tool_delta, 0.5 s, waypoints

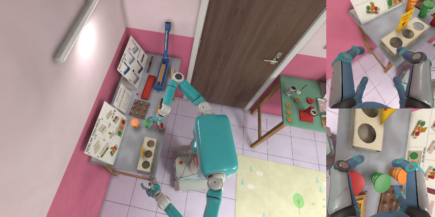R -78 1479 606, -47 84 -28, -67 -14 73, 91, tips 0 -52 123, 39 0 123, 0 53 123, -94 0 111. L -88 1467 164, -48 67 56, 23 -52 82, 90, tips 0 52 123, 51 0 123, 0 -52 123, -52 0 123. Base. Camera 1625, 1 89 46, 100 -1 0

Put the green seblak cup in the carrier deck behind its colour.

R453558508482511551501t500500500i500500500m500500500r497500497 L500499500500500500501i500500500m500499500r500500501 B500500500
